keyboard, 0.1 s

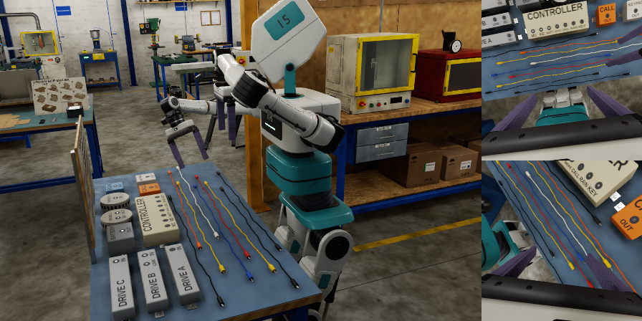R -225 581 1633, 34 90 -26, -80 43 43, 128. L -66 396 1420, 0 100 0, -30 0 96, 128. Base. Camera 720, -1 34 94, 100 4 0

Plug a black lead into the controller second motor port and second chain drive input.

R> f2 s15 i1 q4 j1
